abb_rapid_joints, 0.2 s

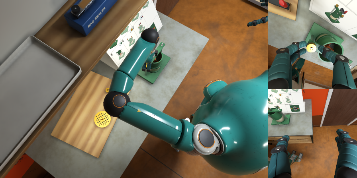R joints 4 73 68 136 104 -98 110, 319 -375 312, 66 25 -71, 35 -94 0, 126, tips 0 -75 146, 12 74 147, -12 74 147. L joints 111 61 -83 104 -75 85 20, 465 145 160, -2 0 -100, 71 -70 -2, 32, tips 0 25 145, 12 -24 146, -12 -24 146. Torso joints 455. Base. Camera 159 435 1048, 25 -17 -95, -58 -81 -1
T_ROB_R: MoveAbsJ [4.2,73.2,68.2,136.1,103.6,-98.3,110.3], vmax, fine, tool0;
T_ROB_R: g_MoveTo 126.1;
T_ROB_R: Set_thumb [0.0,-74.9,145.6];
T_ROB_R: Set_index [11.5,73.7,146.7];
T_ROB_R: Set_middle [-11.5,73.7,146.7];
T_ROB_L: MoveAbsJ [111.0,61.3,-83.2,103.6,-74.8,85.5,20.3], vmax, fine, tool0;
T_ROB_L: g_MoveTo 32.3;
T_ROB_L: Set_thumb [0.0,25.3,145.4];
T_ROB_L: Set_index [11.5,-23.7,146.0];
T_ROB_L: Set_middle [-11.5,-24.5,146.2];
Set_torso [455.0];
Set_base [0.0,0.0,0.0];

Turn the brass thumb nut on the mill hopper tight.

T_ROB_R: Set_index [11.5,73.6,146.8];
T_ROB_R: Set_middle [-11.5,73.6,146.8];
T_ROB_L: MoveAbsJ [113.1,61.6,-86.0,103.7,-73.8,83.7,49.8], vmax, fine, tool0;
T_ROB_L: g_MoveTo 32.2;
T_ROB_L: Set_thumb [0.0,25.1,145.4];
T_ROB_L: Set_index [11.5,-23.8,146.0];
T_ROB_L: Set_middle [-11.5,-25.3,146.2];
